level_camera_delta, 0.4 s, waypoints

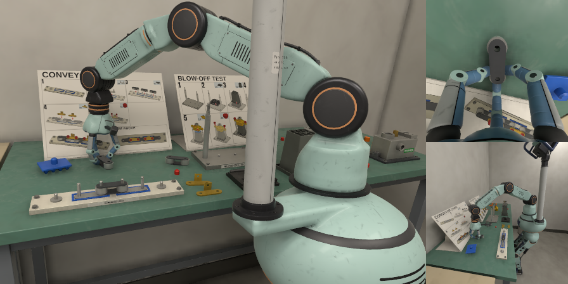R -331 379 917, 0 100 0, -96 0 -27, 22, tips 0 -19 146, 18 10 146, -16 9 146. Base. Camera 394, 2 31 95, 100 -7 0

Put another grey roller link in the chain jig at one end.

R496440460501476500485t500516492i479488488m520490488 B500500500
